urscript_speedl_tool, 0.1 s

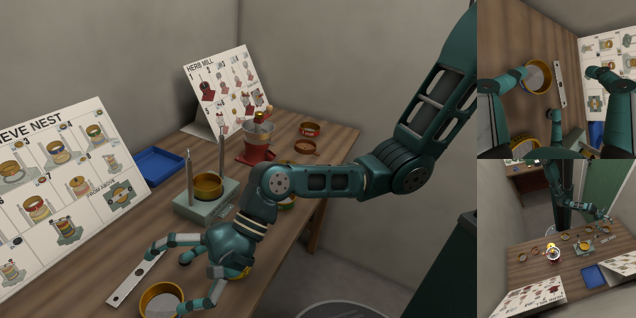R -98 479 344, -82 57 -5, -34 -42 84, 106, tips 0 -61 152, 53 31 153, -53 31 153. Base. Camera 577, 2 55 83, 100 -3 0

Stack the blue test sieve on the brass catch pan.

speedl(in_tool([0.018, -0.030, 0.024, 0.06, 0.03, -0.06]), a=5)
rq_move(71)
set_thumb([0.000, 0.000, 0.000])
set_index([0.000, 0.000, 0.000])
set_middle([0.000, 0.000, 0.000])
set_base([0.000, 0.000, 0.00])
